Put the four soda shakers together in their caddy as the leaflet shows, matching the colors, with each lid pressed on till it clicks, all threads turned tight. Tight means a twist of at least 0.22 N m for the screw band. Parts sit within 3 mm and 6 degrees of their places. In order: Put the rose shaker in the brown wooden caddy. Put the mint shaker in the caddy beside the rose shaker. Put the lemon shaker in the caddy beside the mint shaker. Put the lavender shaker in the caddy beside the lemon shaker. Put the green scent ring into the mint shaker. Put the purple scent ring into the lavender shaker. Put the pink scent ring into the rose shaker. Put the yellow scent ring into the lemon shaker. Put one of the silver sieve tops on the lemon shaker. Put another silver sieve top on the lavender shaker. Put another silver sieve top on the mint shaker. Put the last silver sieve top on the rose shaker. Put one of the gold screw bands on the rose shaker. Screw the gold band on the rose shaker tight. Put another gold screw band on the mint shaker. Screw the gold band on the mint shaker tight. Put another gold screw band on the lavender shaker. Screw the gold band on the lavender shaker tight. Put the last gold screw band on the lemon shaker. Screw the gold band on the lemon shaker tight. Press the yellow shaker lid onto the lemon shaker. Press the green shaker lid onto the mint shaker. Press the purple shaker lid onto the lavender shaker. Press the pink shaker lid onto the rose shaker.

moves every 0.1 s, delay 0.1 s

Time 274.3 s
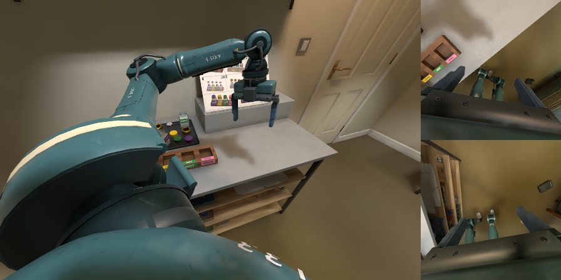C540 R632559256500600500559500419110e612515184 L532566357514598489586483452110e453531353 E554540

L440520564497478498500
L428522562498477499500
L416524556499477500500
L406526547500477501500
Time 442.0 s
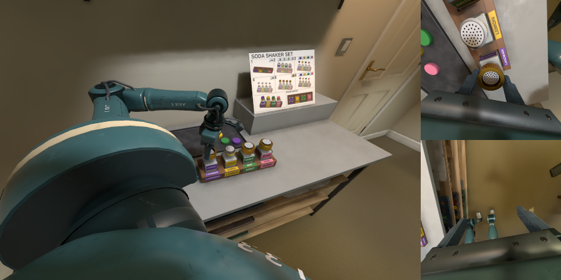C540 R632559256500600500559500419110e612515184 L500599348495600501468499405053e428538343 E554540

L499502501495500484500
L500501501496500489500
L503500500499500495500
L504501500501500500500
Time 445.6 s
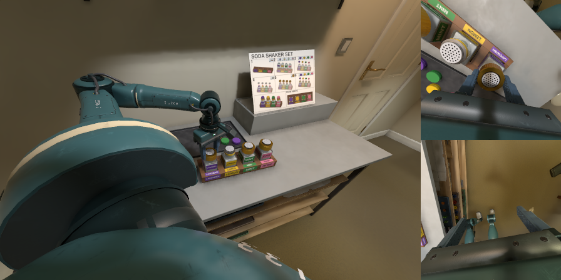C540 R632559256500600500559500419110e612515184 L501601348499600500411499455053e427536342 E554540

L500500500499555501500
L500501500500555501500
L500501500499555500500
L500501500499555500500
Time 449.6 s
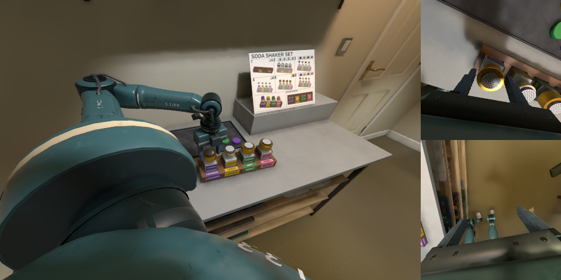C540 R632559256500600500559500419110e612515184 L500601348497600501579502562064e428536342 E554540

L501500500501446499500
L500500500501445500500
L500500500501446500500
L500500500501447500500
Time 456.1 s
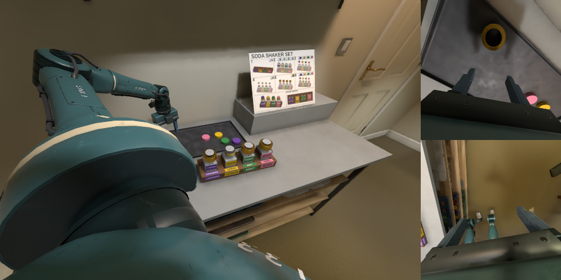C540 R632559256500600500559500419110e612515184 L445612398500600499570500571068e421524335 E554540

L471515527501489501500
L480511518
L491506508
L498502502500501500500
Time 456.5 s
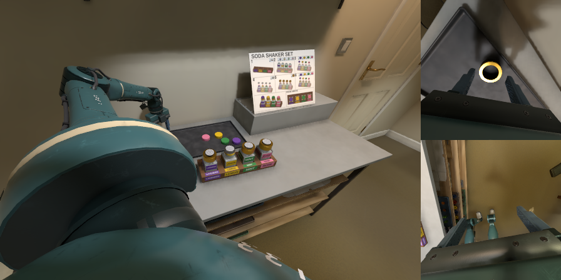C540 R632559256500600500559500419110e612515184 L435617406500600500562500578068e424531339 E554540

hold
hold
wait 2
L500508499
L501516499
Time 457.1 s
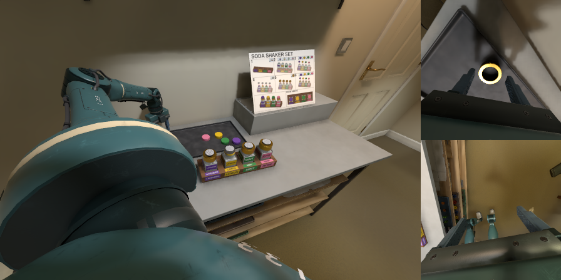C540 R632559256500600500559500419110e612515184 L435617407500600500563500578068e424532339 E554540

L501517499
L500512500
L500506500
hold
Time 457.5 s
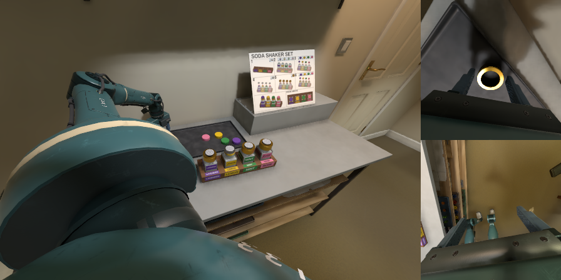C540 R632559256500600500559500419110e612515184 L435624406500600500563500578068e425535340 E554540

hold
L500500500
L500500500500500500472
hold
hold
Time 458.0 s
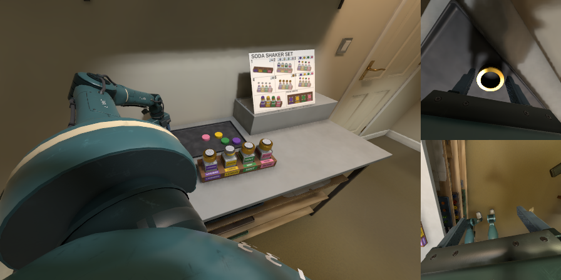C540 R632559256500600500559500419110e612515184 L435624406500600500563500578058e425535340 E554540

hold
hold
hold
L500498500500500500490
L501490499
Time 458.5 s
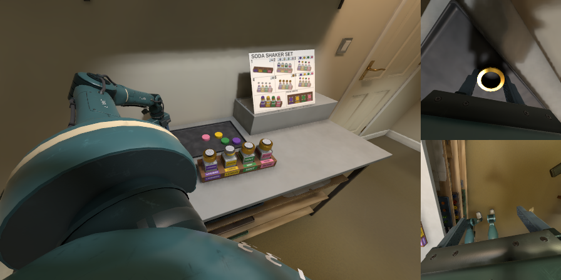C540 R632559256500600500559500419110e612515184 L435624406500600500563500578053e425535340 E554540

L504481497500497500500
L516474490500485499500
L529471483500472499500
L537475477499463500500
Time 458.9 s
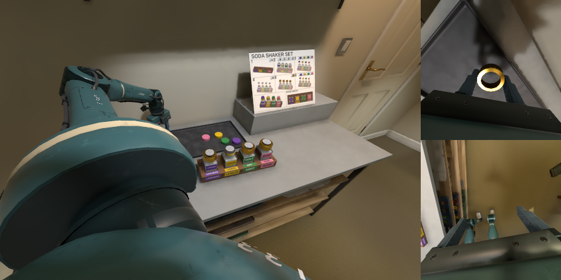C540 R632559256500600500559500419110e613515184 L440615403500600501550499587053e423526337 E554540

L541480475498457500500
L543483474499454499500e498487494
L544483473499454499500
L545483473499453499500
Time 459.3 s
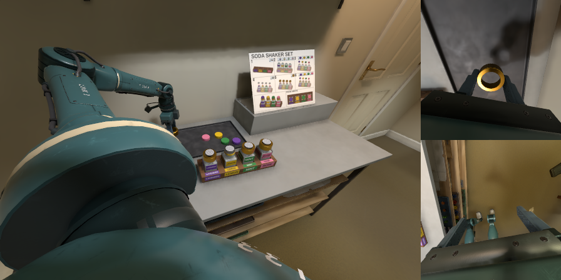C540 R632559256500600500559500419110e612515184 L459606392500600501487499599053e422519334 E554540

L545484474498452500500
L545484473498453500500
L545484473499453500500
L545484473499453500500
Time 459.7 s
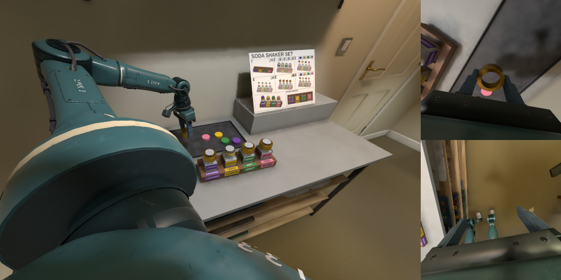C540 R632559256500600500559500419110e612515184 L478599380500600500425499567053e424518336 E554540

L544486473499454499500
L537490478499461499500
L528493483499471500500
L525495485499476500500
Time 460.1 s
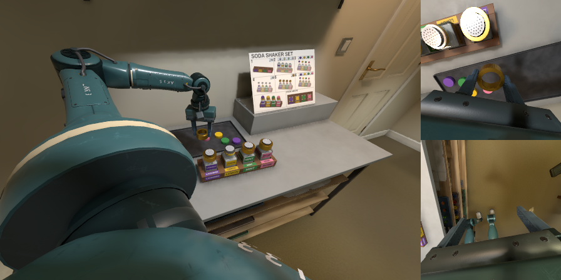C540 R632559256500600500559500419110e612515184 L496593369500600501400500510053e428526341 E554540

L524496485499476500500e513566514
L526496483499472500500e523580512
L532496482500469501500e537568512
L535497480500467501500e543540512
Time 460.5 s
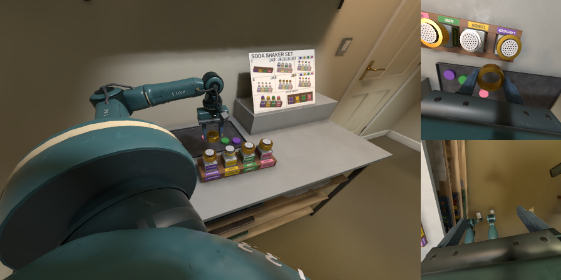C540 R632559256500600500559500419110e613515184 L507591362501600500405501469053e438556346 E554540

L540497476500462501500e541516513
L542499475499457500500e539502513
L534503480499458500500e529495510
L522506486499464500500e518493506
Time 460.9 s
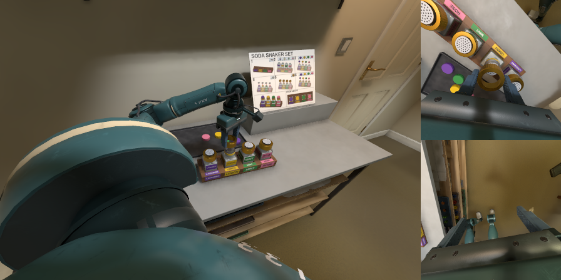C540 R632559256500600500559500419110e612515184 L524590352500600500439500421053e455559352 E554540

L510504493500480499500
L503501498500494499500
hold
hold
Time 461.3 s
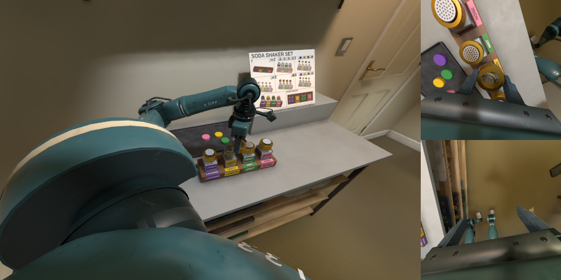C540 R632559256500600500559500419110e612515184 L528592349501600500461501408053e457558352 E554540

L494502503502500505500e503496501
L488503506504499511500e506492503
L488504506504500513500e509491504
L490504505504500512500e510494503
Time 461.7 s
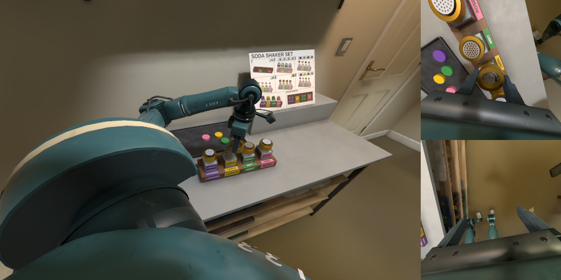C540 R632559256500600500559500419110e612515184 L525593351490599504461500408053e459555353 E554540

L493504504505500512500e513495503
L495505503505500511500e514492503
L497506501503500507500e506490503
L497506501e500494501
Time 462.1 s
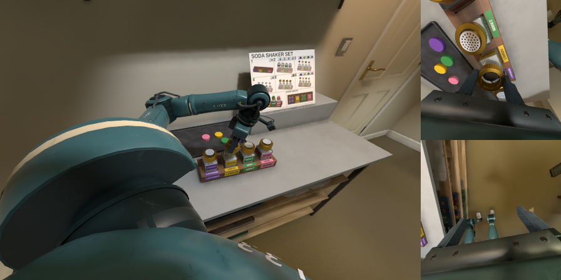C540 R632559256500600500559500419110e612515184 L522595353474596510461499408053e463552354 E554540

L496504502e495496500
L495502502e493494500
L497502501499500498500
L498504500498500496500
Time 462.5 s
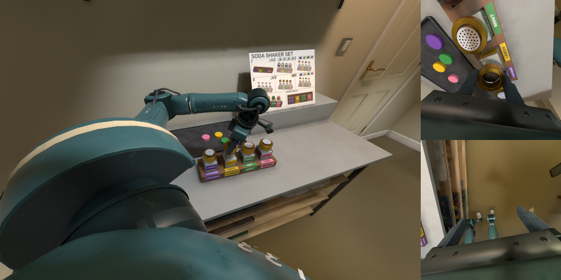C540 R632559256500600500559500419110e612515184 L521597353474596510461499408053e461550354 E554540

L498505501496500491500
L499504501494500486500
L499503501493499484500
L499503501493500484500
